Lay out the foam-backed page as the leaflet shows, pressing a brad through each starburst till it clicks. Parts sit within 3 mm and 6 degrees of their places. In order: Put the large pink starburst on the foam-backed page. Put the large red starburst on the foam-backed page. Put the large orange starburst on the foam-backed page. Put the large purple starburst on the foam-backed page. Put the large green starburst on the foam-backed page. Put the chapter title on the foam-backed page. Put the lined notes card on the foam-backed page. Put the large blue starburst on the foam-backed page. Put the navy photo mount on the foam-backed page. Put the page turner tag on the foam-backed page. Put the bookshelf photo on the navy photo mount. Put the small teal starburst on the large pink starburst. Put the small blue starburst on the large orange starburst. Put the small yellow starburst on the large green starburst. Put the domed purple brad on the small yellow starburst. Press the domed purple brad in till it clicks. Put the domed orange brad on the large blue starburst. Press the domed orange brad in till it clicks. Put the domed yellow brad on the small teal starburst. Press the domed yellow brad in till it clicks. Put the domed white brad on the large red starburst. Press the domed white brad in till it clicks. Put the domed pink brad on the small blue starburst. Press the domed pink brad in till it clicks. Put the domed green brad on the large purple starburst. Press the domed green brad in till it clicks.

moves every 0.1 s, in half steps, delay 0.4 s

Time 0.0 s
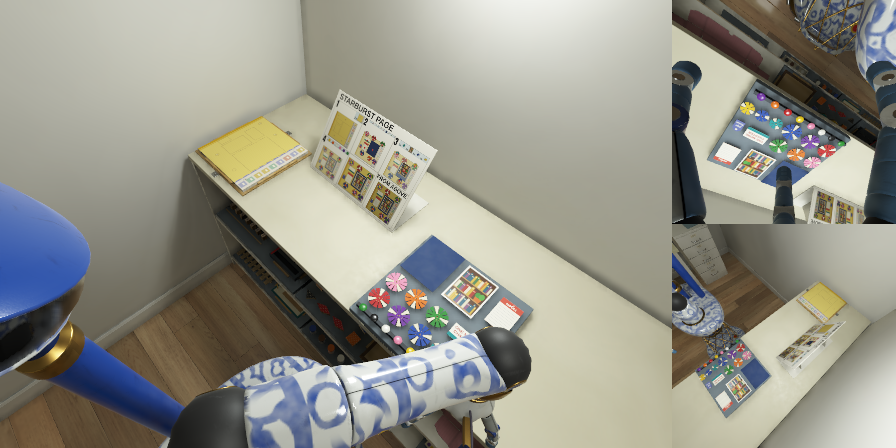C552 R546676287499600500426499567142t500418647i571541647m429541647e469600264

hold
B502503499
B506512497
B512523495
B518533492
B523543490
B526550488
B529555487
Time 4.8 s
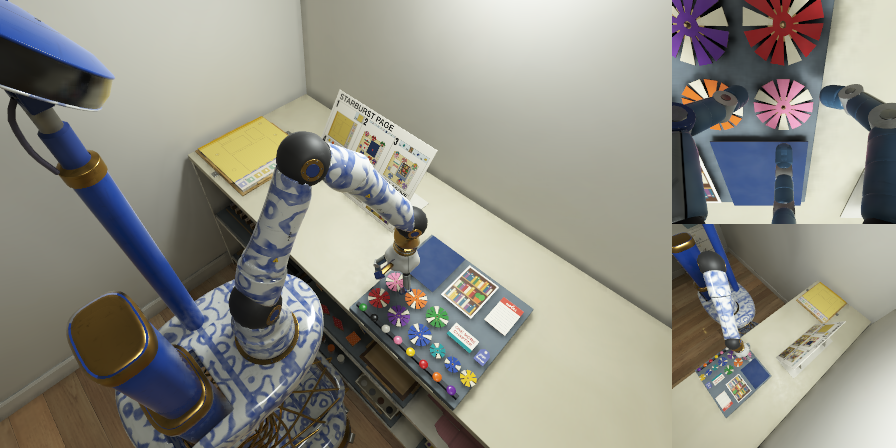C552 R541730383500600500478499598070t500457647i537522647m463521647e482611373

hold
Rt500506500i495497500m505497500
Rt500511500i490494500m510494500
Rt500512500i490494500m511494500
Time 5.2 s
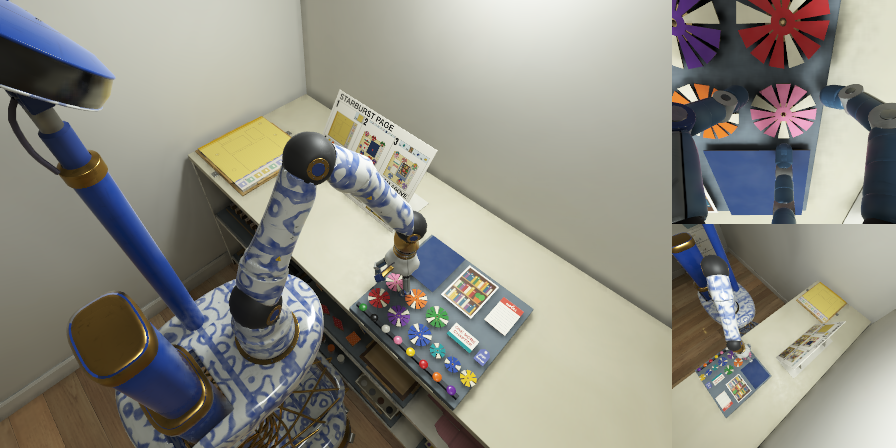C552 R541733383500600501478499597070t500457647i537522647m463521647e484613375

Rt500512500i489494500m511494500
Rt500502499i497498499m503498499
Rt500505499i493496498m507496498
Rt500505499i493496498m507496498
Rt500505499
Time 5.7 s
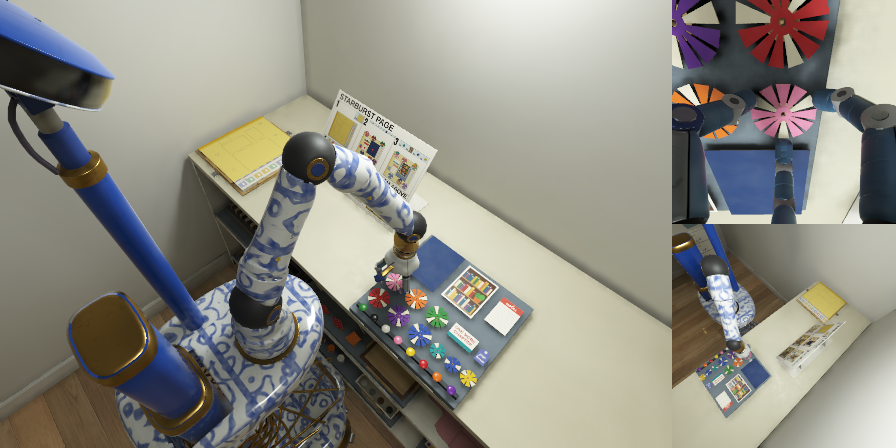C552 R541733383500600501478499597053t500466647i530517647m470517647e484613375

Rm507496498
R500500500
hold
hold
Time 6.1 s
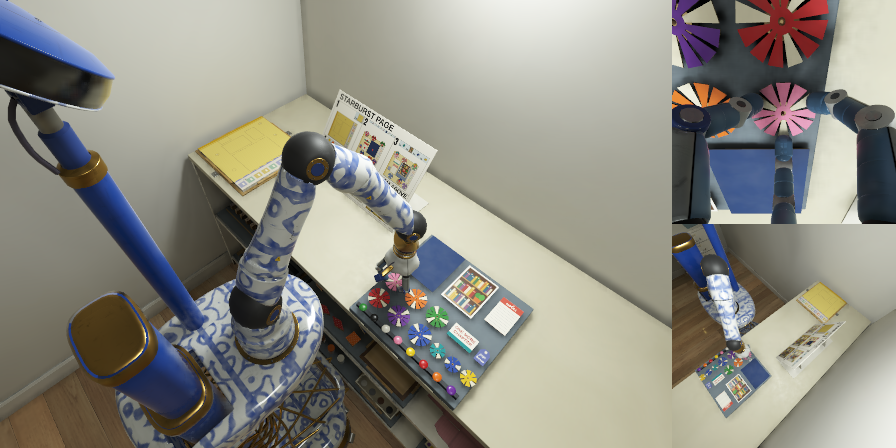C552 R541733383500600501478499597044t500471646i527515646m473515647e484612375

R500496500
R500490500
R500482500
R500478500
R500478500
R500482500
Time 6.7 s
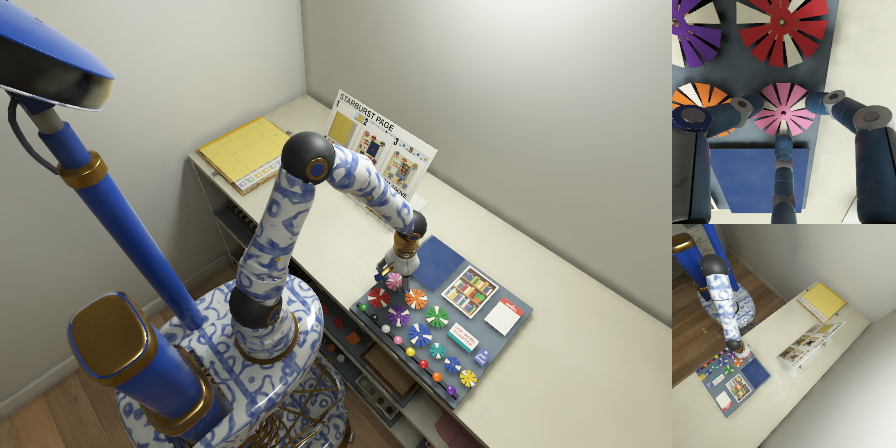C552 R541732383500600501478499598043t500471646i526515647m474515647e484612375

R502490501
hold
hold
hold
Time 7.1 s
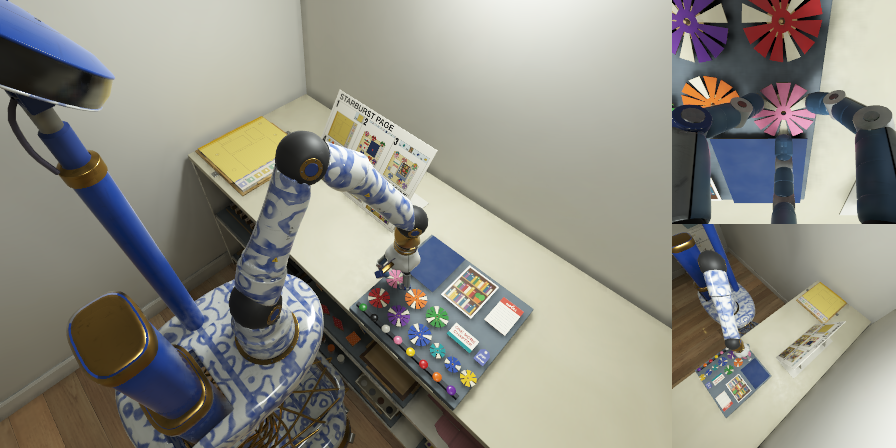C552 R541728383500600501478499598043t500471646i526515647m474515647e482611373

B500502500
B500506500
B500512500
B500518500
B500525500
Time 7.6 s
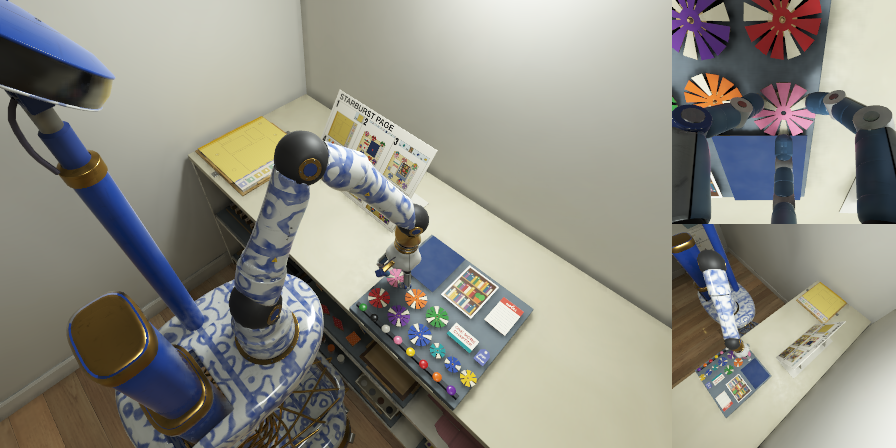C552 R541727383500600501478499598043t500471646i526515647m474515647e481610373

B500531500
B500537501
B500541501
B500545500
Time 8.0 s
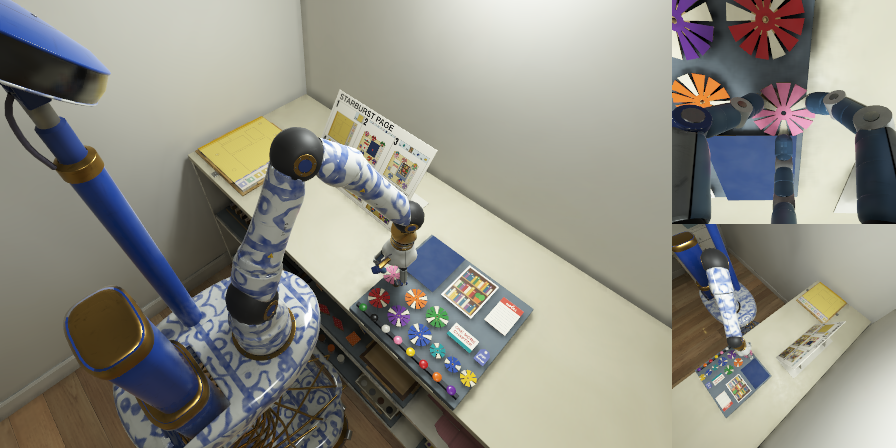C552 R538727387500600501478499598043t500471646i526515647m474515647e478610376

B500549500
B500553501
B500556501
B500556500
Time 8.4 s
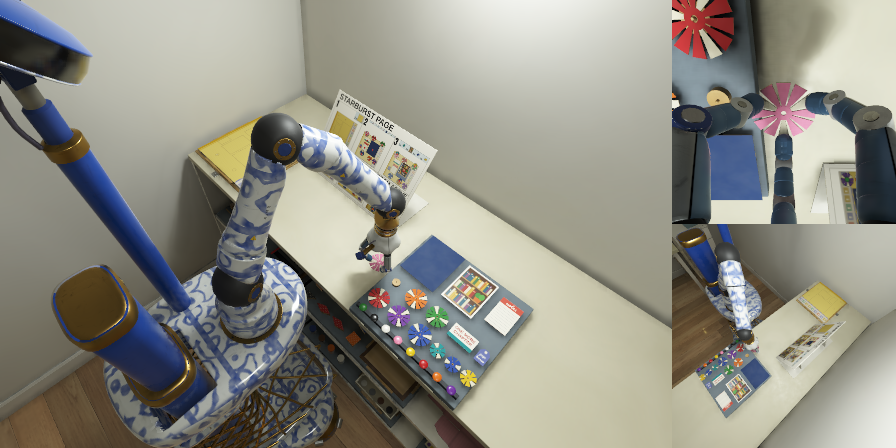C552 R527727398500600501478499597043t500471646i526515647m474515647e468610387

B500558500
B500558501
B500558501
B500557501
